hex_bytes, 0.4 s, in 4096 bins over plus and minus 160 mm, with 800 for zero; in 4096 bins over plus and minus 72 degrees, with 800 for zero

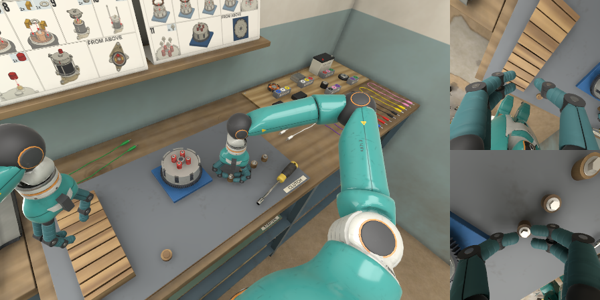R 81 663 494, 1 100 0, 99 -1 -12, 17, tips 0 -18 130, 12 16 130, -12 16 131. L -271 507 232, 0 100 0, 39 0 92, 30, tips 0 24 145, 12 -23 147, -12 -23 147. Base. Camera 692, 7 73 68, 100 -9 0

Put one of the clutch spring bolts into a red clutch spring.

7FF8017E6800800800E188008128018007EB8078007EC801800800800800800800C41800800800800800800800800800800800800
